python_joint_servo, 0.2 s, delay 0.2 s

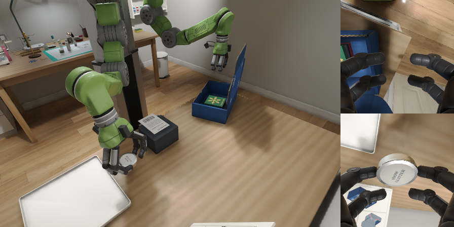R joints 58 -2 34 84 149 131 -7, 382 -542 115, 34 -2 -94, 3 100 0, 50, tips 19 -33 132, 18 33 131, -18 24 129, -18 -25 129. L joints -3 -21 56 83 109 160 20, 435 180 123, 1 0 -100, 3 100 0, 33, tips 19 24 130, 18 -24 130, -18 -24 130, -18 24 130. Torso joints 755. Base. Camera 666 -798 554, -40 70 -59, 89 46 -6
right.servo_j([1.005, -0.042, 0.601, 1.468, 2.605, 2.281, -0.128])
right.gripper.move(0.050)
right.move_thumb(0.019, -0.033, 0.132)
right.move_index(0.018, 0.033, 0.131)
right.move_middle(-0.018, 0.024, 0.129)
right.move_ring(-0.018, -0.025, 0.129)
left.servo_j([-0.051, -0.366, 0.969, 1.447, 1.906, 2.793, 0.355])
left.gripper.move(0.033)
left.move_thumb(0.019, 0.024, 0.130)
left.move_index(0.018, -0.024, 0.130)
left.move_middle(-0.018, -0.024, 0.130)
left.move_ring(-0.018, 0.024, 0.130)
torso.move(0.755)
base.move(0.000, 0.000, 0.000)

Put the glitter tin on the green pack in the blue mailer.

right.servo_j([0.763, -0.172, 0.606, 1.632, 2.570, 2.255, 0.114])
right.gripper.move(0.035)
right.move_thumb(0.019, -0.024, 0.129)
right.move_index(0.019, 0.017, 0.126)
right.move_middle(-0.018, 0.019, 0.127)
right.move_ring(-0.018, -0.020, 0.127)
left.servo_j([-0.050, -0.367, 0.970, 1.448, 1.907, 2.793, 0.355])
left.move_thumb(0.019, 0.025, 0.131)
left.move_index(0.018, -0.024, 0.131)
left.move_middle(-0.018, -0.024, 0.131)
left.move_ring(-0.018, 0.024, 0.131)
